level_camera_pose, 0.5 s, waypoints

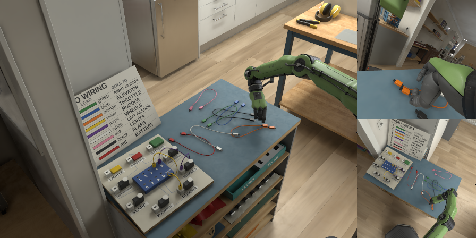R 340 1027 1145, 10 95 -30, -7 -29 -95, 10, tips 17 29 107, 18 65 108, 7 43 74, -10 40 66. Base. Camera 1941, -3 66 75, 100 4 0
R585757536510595470493471405010t500500500i500500500m500500500r500500500 B500500500

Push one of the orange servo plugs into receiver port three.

R585757536510595470493470405010m500500499 B500500486
